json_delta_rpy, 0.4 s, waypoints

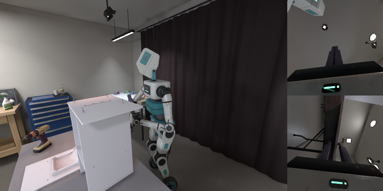R 532 -80 1, 92 38 0, 0 0 100, 35. L 363 126 462, 24 -13 96, 71 -65 -27, 2. Base. Camera 543 1204 703, -28 -94 -22, -96 29 -3

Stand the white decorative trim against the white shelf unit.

{"right": {"position": {"x": 9.4, "y": 3.3, "z": 0.2}, "rotation": {"roll": -0.3, "pitch": 0.0, "yaw": 0.0}, "grip": 0.00}, "left": {"rotation": {"roll": 0.6, "pitch": 0.0, "yaw": -0.1}, "grip": 0.00}}
